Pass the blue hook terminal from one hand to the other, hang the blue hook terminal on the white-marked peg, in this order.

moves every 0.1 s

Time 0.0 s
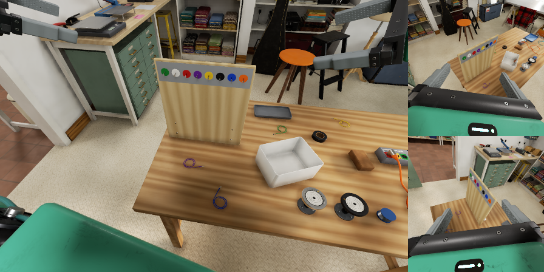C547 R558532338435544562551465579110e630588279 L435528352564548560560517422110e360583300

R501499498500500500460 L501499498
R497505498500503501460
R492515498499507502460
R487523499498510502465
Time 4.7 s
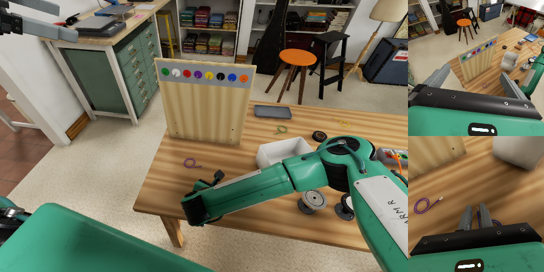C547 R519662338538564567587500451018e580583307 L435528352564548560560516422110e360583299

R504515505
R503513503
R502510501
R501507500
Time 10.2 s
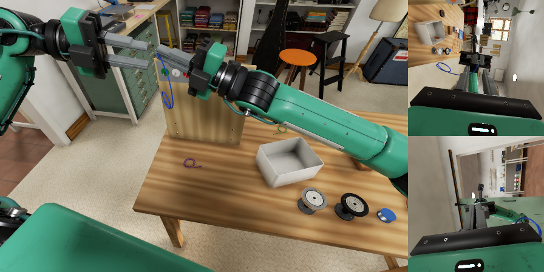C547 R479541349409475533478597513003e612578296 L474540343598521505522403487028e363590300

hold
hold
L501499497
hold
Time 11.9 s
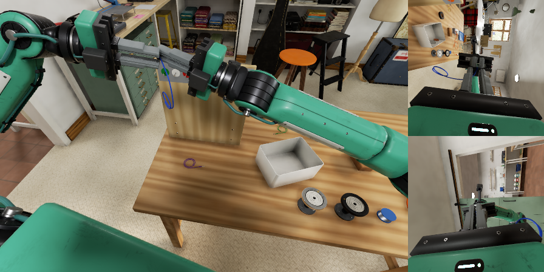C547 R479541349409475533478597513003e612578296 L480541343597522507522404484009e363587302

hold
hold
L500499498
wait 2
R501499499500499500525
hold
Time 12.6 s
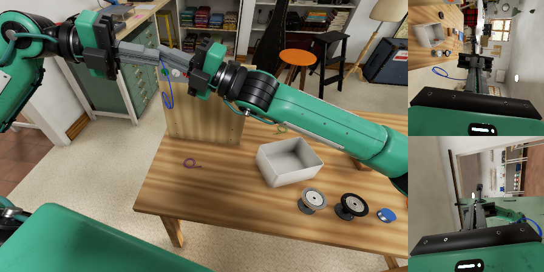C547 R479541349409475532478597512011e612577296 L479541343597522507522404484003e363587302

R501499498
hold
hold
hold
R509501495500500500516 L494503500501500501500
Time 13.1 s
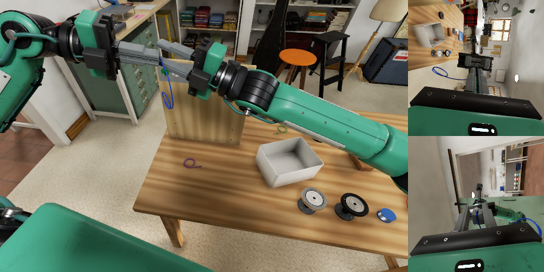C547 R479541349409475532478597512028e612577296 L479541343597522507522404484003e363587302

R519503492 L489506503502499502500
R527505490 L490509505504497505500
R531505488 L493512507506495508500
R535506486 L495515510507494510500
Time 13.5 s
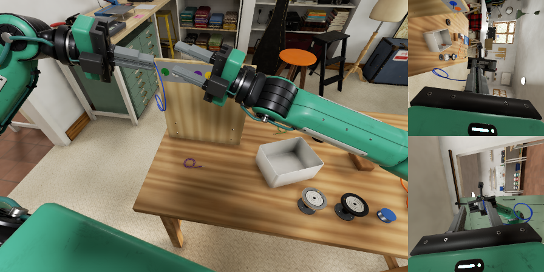C547 R490543345409475532478597512044e622576290 L475546346595528512530407480003e361587299

R538506485501500500500 L496518512509493511500
R538504485 L496520513510493512500
R535503486e529489473 L496520513510492513500
R531502488e525489475 L496520514510492513500
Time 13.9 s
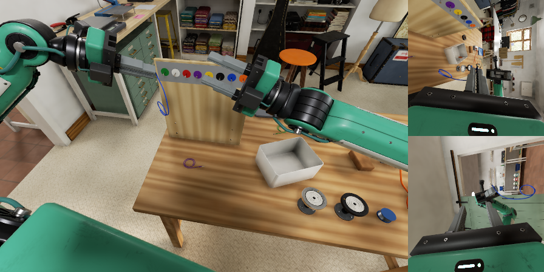C547 R505546340409475532478597513044e636572278 L473555352587542527548417472003e357581296

R527502489 L497520514510492513500
R521501491 L498520514510492513500
R516500493 L498519515510492513500e497474502
R509500495 L497519514510492513500e502487507
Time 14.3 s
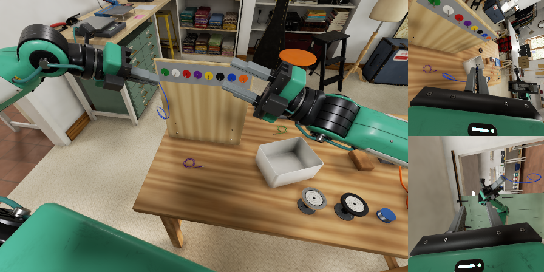C547 R515547336409475532478597513044e643568270 L472564359573552543567433467003e354569296

L497519515510492512500
L497518516510492512500
R500499499 L498517516510492513500
L498516516510492513500
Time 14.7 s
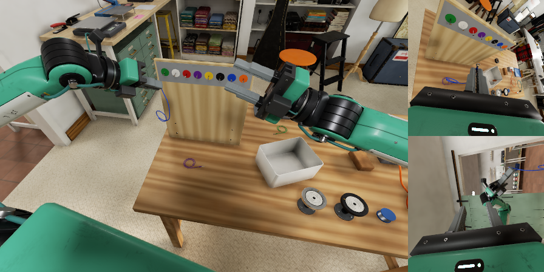C547 R516547336409475532478597513044e644568269 L470572367557557560582453467003e359575302

L499516516510492513500
L499516516510492513500
L499515516510492512500
L499514517510492513500
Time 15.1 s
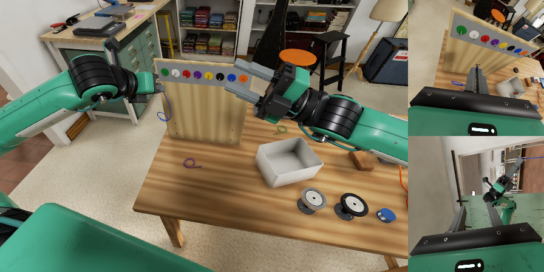C547 R516547336409475532478597513044e644568269 L470579374540556572591471471003e366585310

L499512518510492513500
L500510517509493512500
L500509516509493511500
L501508516507495508500
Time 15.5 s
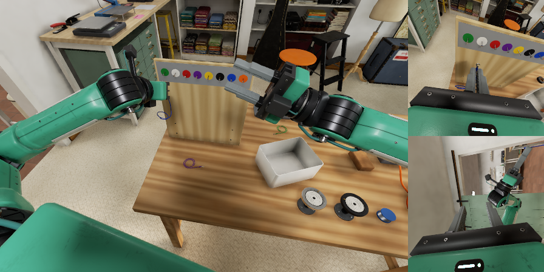C547 R516547336409475532478597513044e644568269 L469585383519550584598495480003e375592316

L502507517505497505500
L502505517
L503502515501499501500
L502500508
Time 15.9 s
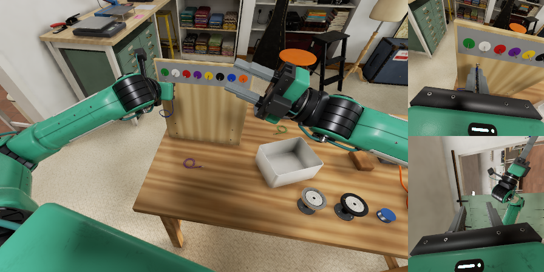C547 R516547336409475532478597513044e644568269 L470587391514547587599500483003e379596319

L500500501500500500500
L500499498
hold
hold
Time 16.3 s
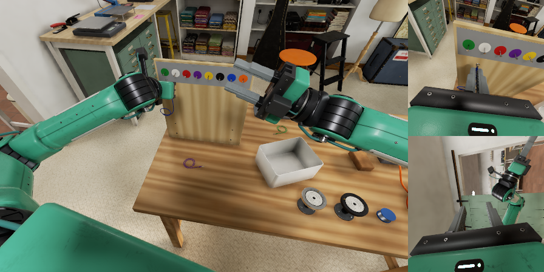C547 R516547336409475532478597513044e644568269 L470587391514547587599500483003e379596319

hold
hold
hold
hold
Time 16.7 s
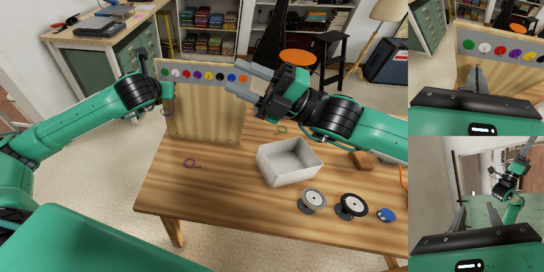C547 R516547336409475532478597513044e644568269 L470588391514547587599500483003e379596319

hold
hold
hold
L500499499
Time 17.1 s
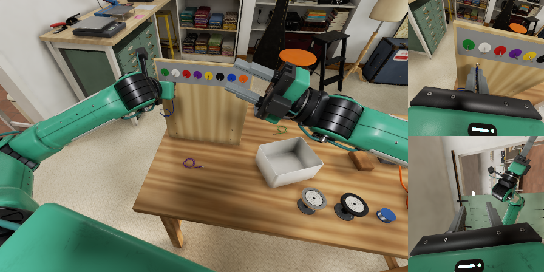C547 R516547336409475532478597513044e644568269 L470588391514547587599500483003e379596319

hold
hold
hold
hold
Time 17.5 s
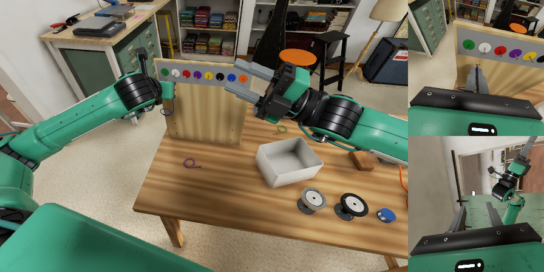C547 R516547336409475532478597513044e644568269 L470588391514547587599500483003e379596319

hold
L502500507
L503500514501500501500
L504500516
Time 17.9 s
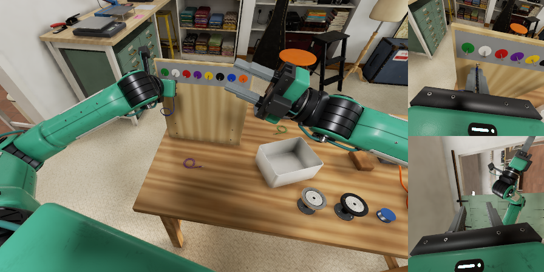C547 R516547336409475532478597513044e644568269 L471588396514547587599501483003e381596320

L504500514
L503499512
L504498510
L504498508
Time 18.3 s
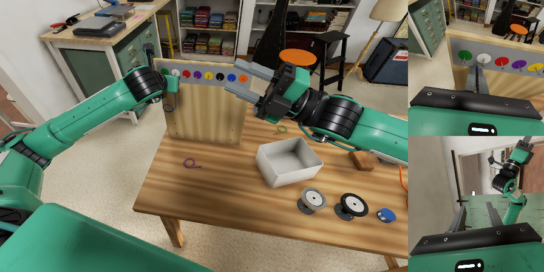C547 R516547336409475532478597513044e644568269 L472588401514547587599501483003e384597322

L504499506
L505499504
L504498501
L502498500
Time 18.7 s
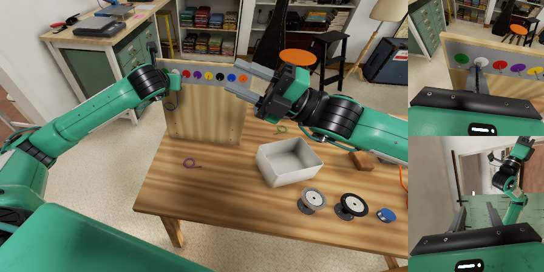C547 R516547336409475532478597513044e644568268 L474588403514547587599501483003e386598324

L501499499
Le498497501
hold
hold
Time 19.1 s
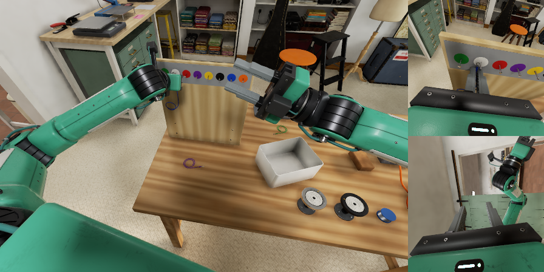C547 R516547336409475532478597513044e644568269 L474588403514547587599501483003e386597324

hold
L500499499500500501500
hold
L501499498
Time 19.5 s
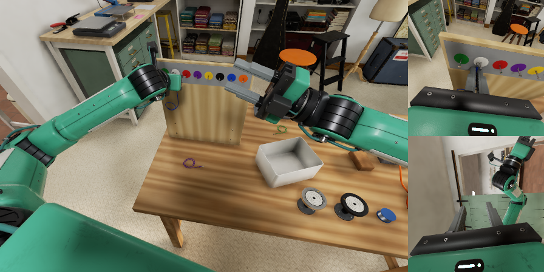C547 R516547336409475532478597513044e644568269 L474588403514547587599502483003e386597324

L502499498
L503499498
L502499498
L502500498
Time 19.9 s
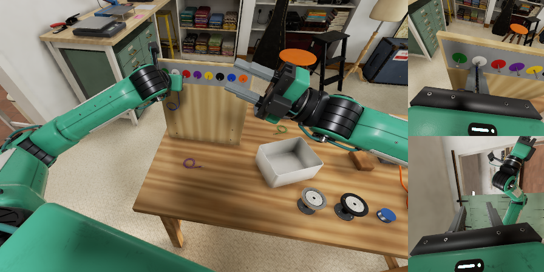C547 R516547336409475532478597513044e644568269 L475588403514547587599502483003e387597325

hold
L501500498
hold
L501499499
L501499499
hold
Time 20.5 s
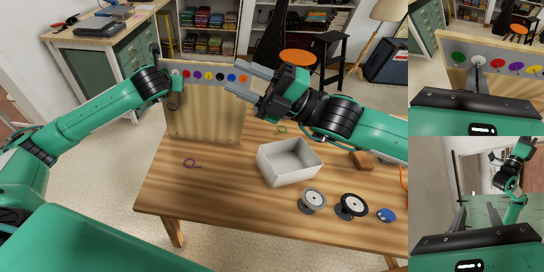C547 R516547336409475532478597513044e644568269 L475589403514547587599502483003e387598325

hold
hold
hold
L500499499501500500519
hold
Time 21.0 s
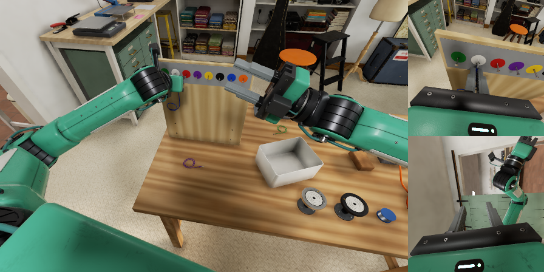C547 R516547336409475532478597513044e644568269 L475589403514546588599502483014e387598325

hold
hold
L501498498500500500505
L500496494
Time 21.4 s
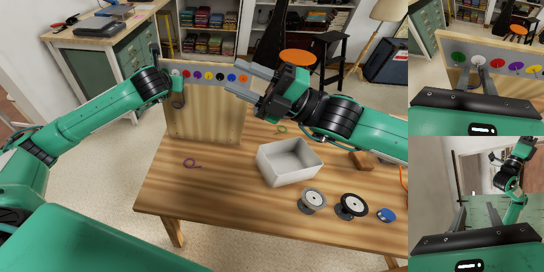C547 R516547336409475532478597513044e644568269 L475589403514546588599502483027e387598325

L499493488500500500517
L496488478
L495483469500500500516
L494479462
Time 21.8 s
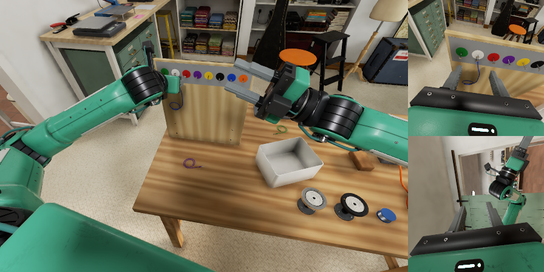C547 R516547336409475532478597513044e644568269 L474583392514546587599502483060e384596324

L494477458
L494479461
L496483468
L497489481
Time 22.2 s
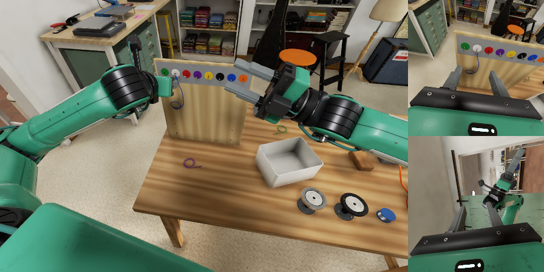C547 R516547336409475532478597513044e644568269 L471575377514546588599502483060e382593323

L499495493
hold
hold
hold
